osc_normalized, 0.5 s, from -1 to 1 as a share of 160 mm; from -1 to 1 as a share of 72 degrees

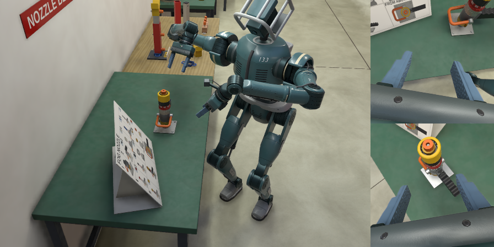R 342 -295 296, 63 8 -77, 13 -99 0, 72. L 519 4 261, 16 -63 -76, -97 -25 1, 62. Base. Camera 1524 752 1114, -62 -52 -59, -64 77 -1

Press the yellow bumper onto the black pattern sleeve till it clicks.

done
